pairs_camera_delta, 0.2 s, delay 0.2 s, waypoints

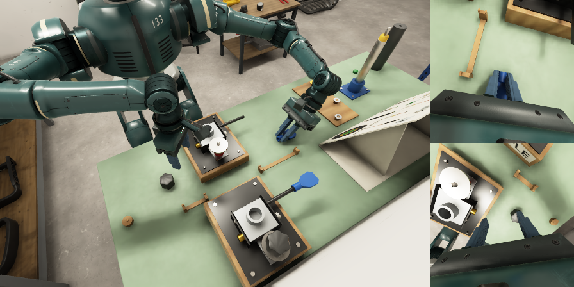R -92 29 588, 5 60 80, -26 78 -57, 62. L 226 -25 738, -47 72 51, -46 -69 55, 17. Base. Camera 606, -5 -60 -80

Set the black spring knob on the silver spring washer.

R: position x=-55 y=+53 z=+28 rotation rx=-1.5 ry=-18.7 rz=-24.2 | L: position x=+0 y=+1 z=+1 rotation rx=+0.0 ry=+0.2 rz=+0.1 grip=-8 | base forward=+0 left=+0 turn_left=+0.0
